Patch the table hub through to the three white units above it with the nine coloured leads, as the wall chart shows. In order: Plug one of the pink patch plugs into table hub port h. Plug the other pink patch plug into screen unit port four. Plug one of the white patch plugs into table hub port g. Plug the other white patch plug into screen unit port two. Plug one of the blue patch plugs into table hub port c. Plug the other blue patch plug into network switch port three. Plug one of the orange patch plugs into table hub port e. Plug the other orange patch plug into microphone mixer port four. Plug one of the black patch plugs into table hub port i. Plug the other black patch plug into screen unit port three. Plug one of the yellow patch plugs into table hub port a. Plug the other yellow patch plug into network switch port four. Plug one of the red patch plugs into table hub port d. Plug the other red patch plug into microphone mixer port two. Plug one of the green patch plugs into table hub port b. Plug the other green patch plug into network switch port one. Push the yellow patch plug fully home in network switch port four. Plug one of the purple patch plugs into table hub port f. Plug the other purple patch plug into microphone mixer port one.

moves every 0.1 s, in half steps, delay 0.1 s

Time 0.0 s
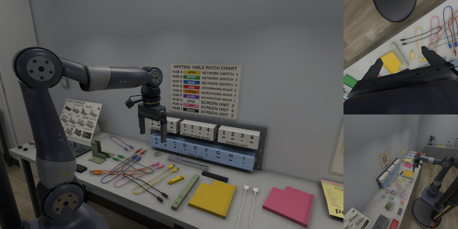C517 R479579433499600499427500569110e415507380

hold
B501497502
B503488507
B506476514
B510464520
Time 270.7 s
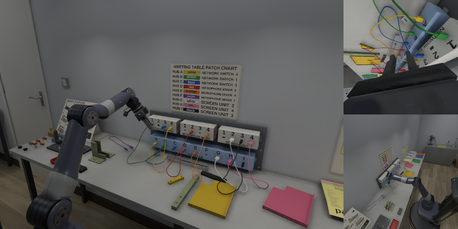C517 R462606536553585504491500600030e397561456

B502566498
B501563499
B501560499
B501555499
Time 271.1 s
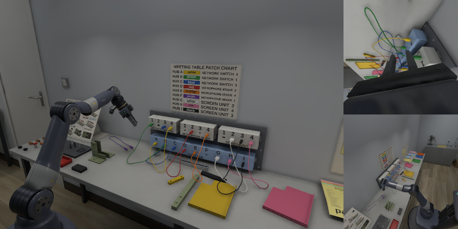C517 R440606548553585504492500600030e378561466

B501549498
B501539499
B501529499
B501519500
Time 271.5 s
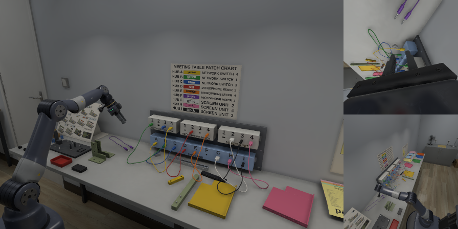C517 R420606559553585504492500600030e358561478

hold
hold
hold
hold
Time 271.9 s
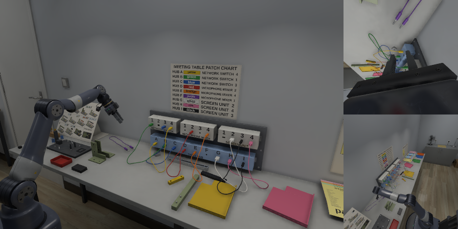C517 R418606560553585504492500600030e356561479

hold
R501526502500514500500
R504554507500530500500
R503572512500540500500
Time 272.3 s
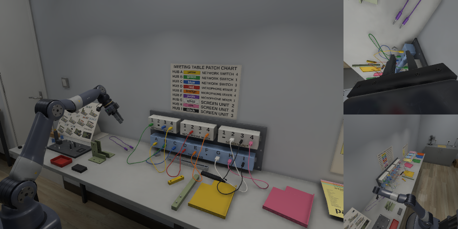C517 R418608560553585502497500600030e356562480

R503574512502544499500
R503578512500544500500
R503580512501544502500
R500580512501538502500
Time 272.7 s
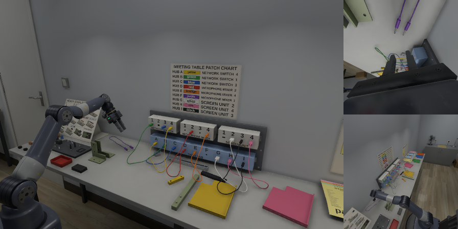C517 R419627564550585483532500595030e361578496

R501574509500532500500
R500562504500524500500
R499546503502516499500
R500524500502508499500
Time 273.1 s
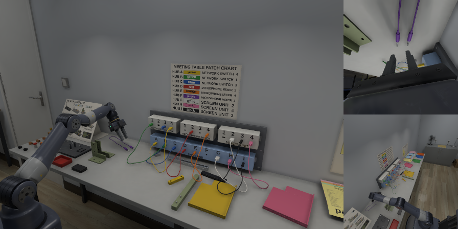C517 R419641566545585473551500586030e363587502

hold
hold
hold
R503522498500500500497
R503546498500502500500
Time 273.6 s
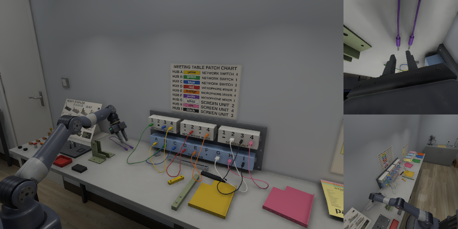C517 R419645566545585472554500584030e364589503

R503554498
R503546498
R501534497
R499522498
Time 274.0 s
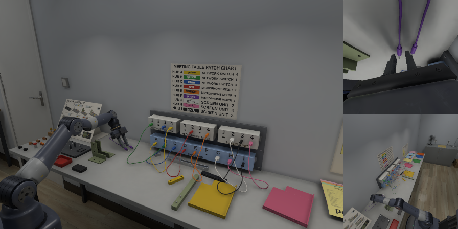C517 R419655566545585471555500584027e364592504

R499508498
hold
hold
R501498497500500500473
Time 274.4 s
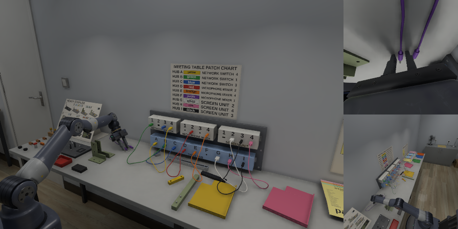C517 R419658566545585471555500584027e364592505

hold
hold
hold
hold
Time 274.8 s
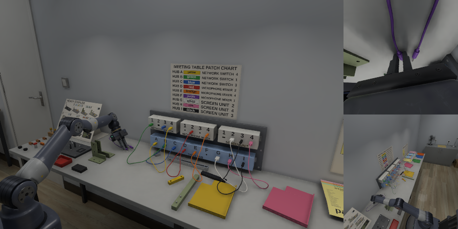C517 R419658566545585471555500584012e364592505

hold
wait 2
R497468502501498502500
R494436501501496502500
R495414496500492500500
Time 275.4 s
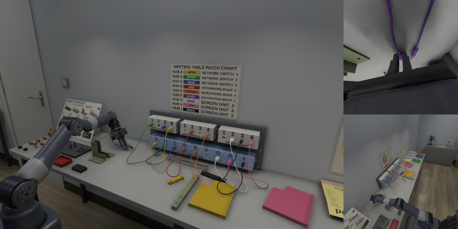C517 R419653566544585472554500584012e364592504

R500406488499486498500
R509392473500480500500
R517386459500474500500
R521382454499470498500
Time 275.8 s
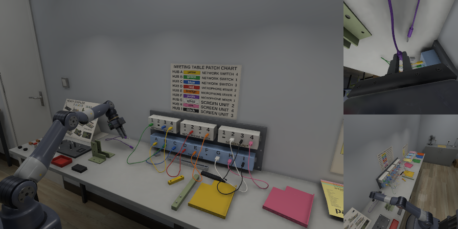C517 R420629561548585479540500591012e362577495

R518382456498468497500
R516378457499464494500
R512378459499464491500
R507376463498462489500
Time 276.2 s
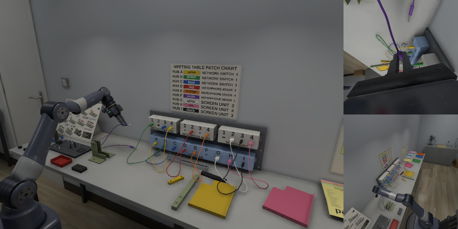C517 R424603552556583492515500599012e358562480

R503374467499460487500
R500372469501460483500
R497372472502458480500
R493372474504456476500
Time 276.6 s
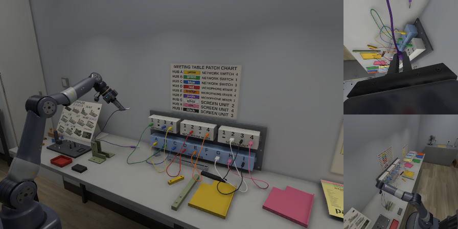C517 R424575546565575511484500599012e352553465

R489372474506458475500
R484376474509462473500
R481382474512464474500
R480394475513468475500
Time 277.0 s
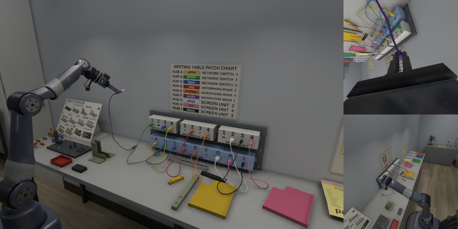C517 R421548541571560536455500589012e346547450

R480406475513472475500
R480410475516476476500
R477410474519476477500
R474410474520476476500
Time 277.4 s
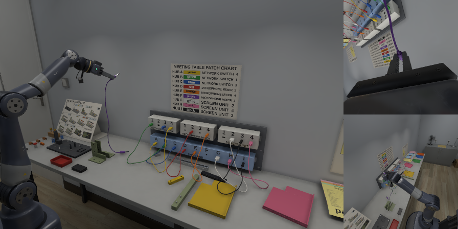C517 R416528536571542556438500579012e340545437

R473410472522478475500
R472412470523478476500
R470412471524478478500
R471410469526480477500
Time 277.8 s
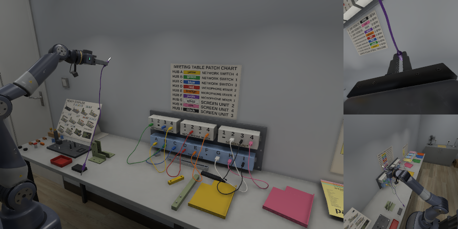C517 R409508530566518573426500567012e335544426

R472416470527480479500
R474428474523482484500
R481444481518486487500
R489470490
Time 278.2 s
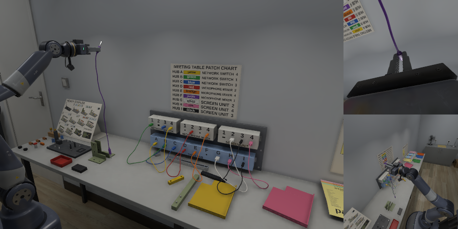C517 R404494525558498582418500558012e331545422

R498490497503498498500
hold
hold
hold
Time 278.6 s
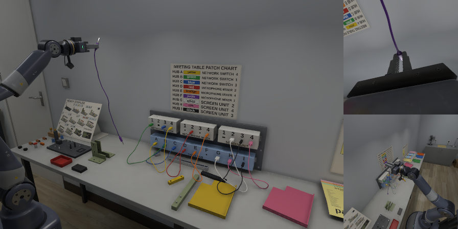C517 R403491524556495583417500556012e330545421

hold
R501502502
hold
hold
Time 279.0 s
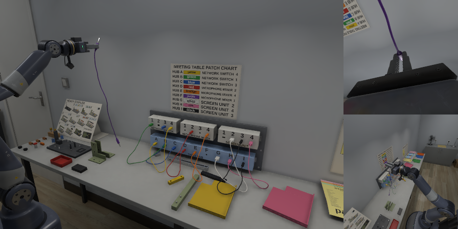C517 R403492525556495583417500556012e330545421

R502500499
hold
hold
hold
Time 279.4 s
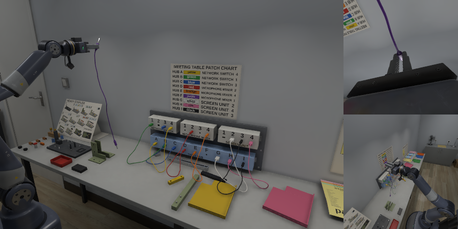C517 R404492525556495583417500556012e330545421

hold
hold
hold
hold
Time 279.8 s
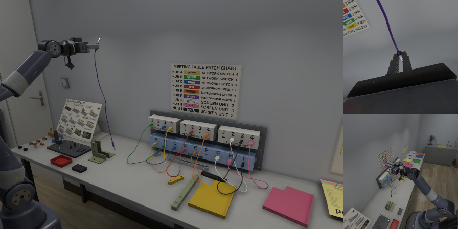C517 R404492525556495583417500556012e330545421

hold
hold
hold
hold
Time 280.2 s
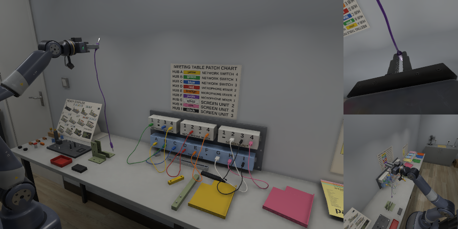C517 R404492525556495583417500556012e330545421

hold
hold
hold
hold
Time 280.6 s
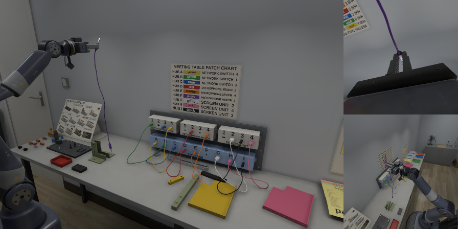C517 R404492525556495583417500556012e330545421

hold
hold
hold
hold
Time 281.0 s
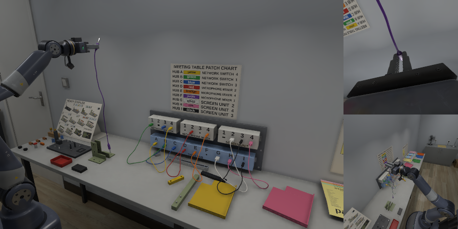C517 R404492525556495583417500556012e330545421

hold
hold
hold
hold
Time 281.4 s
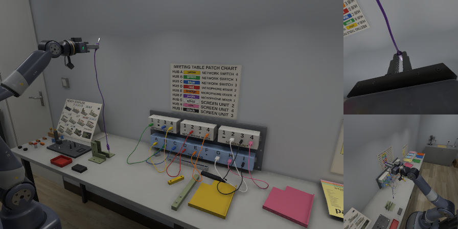C517 R404492525556495583417500556012e330545421

hold
hold
hold
hold
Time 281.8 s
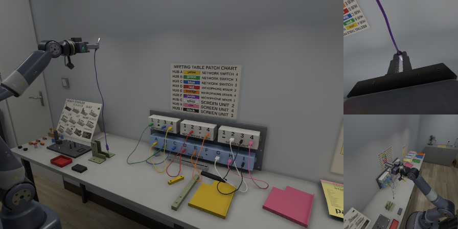C517 R404492525556495583417500556012e330545421

hold
hold
hold
hold
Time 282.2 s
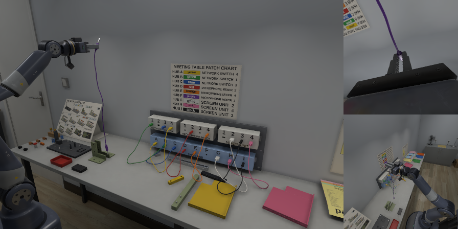C517 R404492525556495583417500556012e330545421

hold
B500495500
B500486500
B500474500
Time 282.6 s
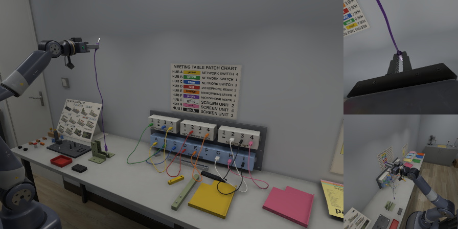C517 R404492524556495583417500556012e331545421

B500464500
B500454500
B501447500
B501441500
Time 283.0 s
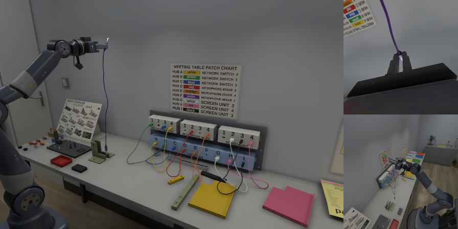C517 R423492514556495583417500556012e349545411

B501437500
B500434500
B500434500
B500437500
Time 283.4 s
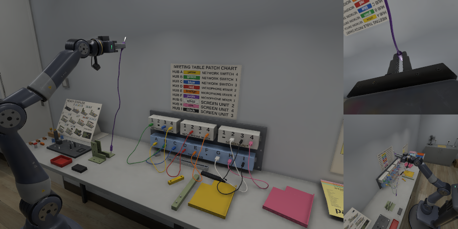C517 R445492503556495583417500556012e368545401

B501442501
B501448501
B500456500
B500465500
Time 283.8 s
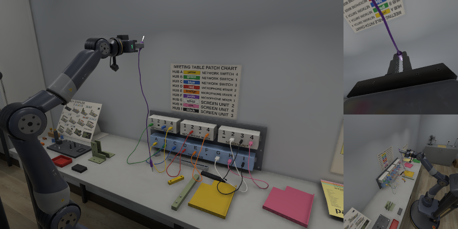C517 R467492492556495583417500556012e391545389

B500476500
B500487500
hold
hold
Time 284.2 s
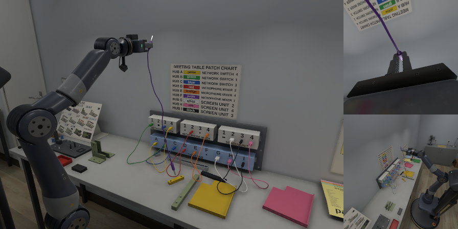C517 R475492487556495583417500556012e401545384

hold
hold
hold
hold
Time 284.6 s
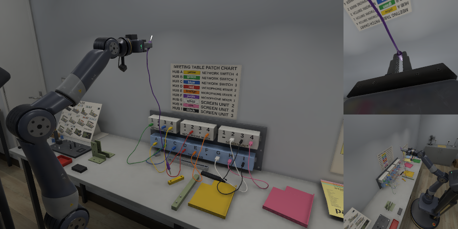C517 R474492488556495583417500556012e401545384

hold
hold
hold
hold
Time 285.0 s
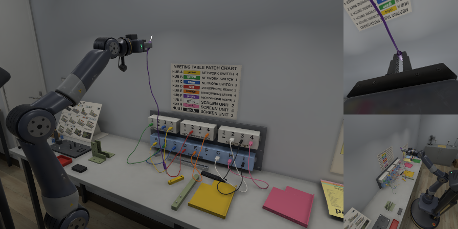C517 R474492488556495583417500556012e401545384

hold
R502530496495500503500
R504560495488500507500
R506574494485498509500
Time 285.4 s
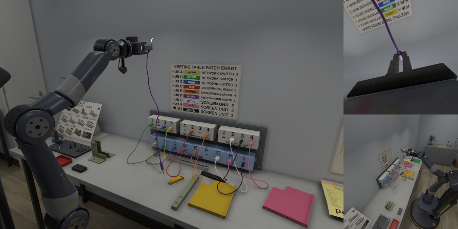C517 R475498487556499583417500556012e399545382

R510580496484498512500
R516588495482498513500
R523594495478498514500
R533600496476498515500
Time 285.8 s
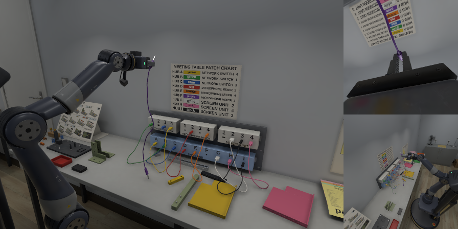C517 R477515486554513583416500554012e397546380

R542608495473498517500
R546610495473498517500
R545608496474496516500
R545608496474496516500
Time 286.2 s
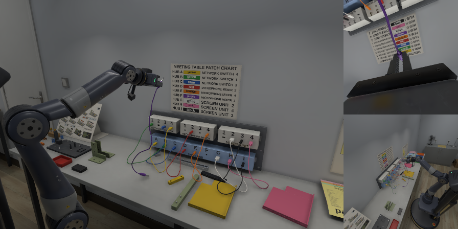C517 R486538485549535580415500553012e398545383

R546608498474498516500
R546606498473498514500
R546608498473498514500
R544608499475498513500
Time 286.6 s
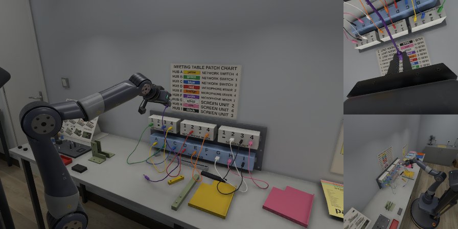C517 R496565484541558571414500550012e406544392

R543606502477498512500
R543604502480498513500
R543606504480498513500
R543604504479498511500
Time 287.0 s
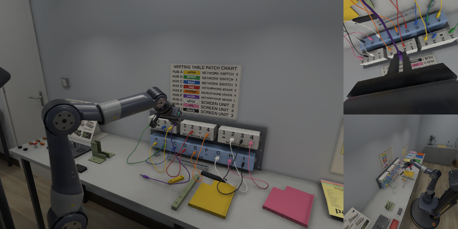C517 R506588485534572561413500549012e418545400

R542604507480498510500
R541602510482498509500
R539598514485498507500
R537592517490498506500
